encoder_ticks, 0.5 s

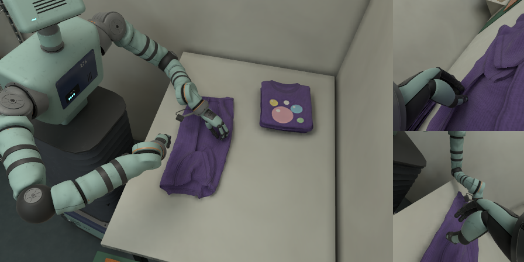R joints 80 57 -71 105 -76 57 116, 441 -42 102, -3 17 -99, -17 97 17, 35, tips 12 15 104, 18 63 105, 3 64 105. L joints 33 36 -30 112 28 -77 66, 563 158 20, 36 -4 -93, -93 12 -36, 10, tips 13 -29 105, 18 -51 105, 3 -52 106. Torso joints 222. Base. Camera 820 -559 1018, -27 55 -79, 90 44 0
2960,2694,1239,3241,1182,2699,3362,35,12,15,104,18,63,105,3,64,105,2425,2459,1702,3323,2372,1176,2799,10,13,-29,105,18,-51,105,3,-52,106,222,0,0,2048

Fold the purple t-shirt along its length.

2960,2694,1239,3241,1182,2699,3363,36,12,16,104,18,63,105,3,63,105,2418,2459,1702,3327,2360,1185,2800,0,13,-37,102,18,-44,103,3,-45,104,222,0,0,2048
